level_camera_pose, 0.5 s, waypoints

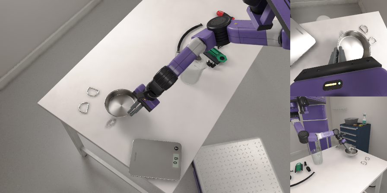R -47 1107 569, -53 84 -14, -69 -32 65, 6. Camera 1187, 1 86 51, 100 -1 0
R488777392447584486431468565006

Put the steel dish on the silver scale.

R515772355453584472415466541000
